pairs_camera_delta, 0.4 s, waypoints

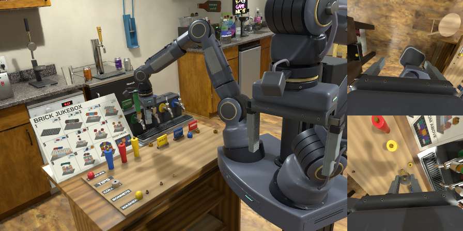R -120 20 1321, 8 93 37, -35 -32 88, 28. L 187 64 454, 9 92 38, -72 -21 66, 110. Base. Camera 674, -8 -92 -38

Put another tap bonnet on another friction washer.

R: position x=+68 y=-66 z=+83 rotation rx=-2.2 ry=-29.5 rz=-12.1 grip=-10 | L: position x=+0 y=+0 z=+0 | base forward=+0 left=+0 turn_left=+0.0
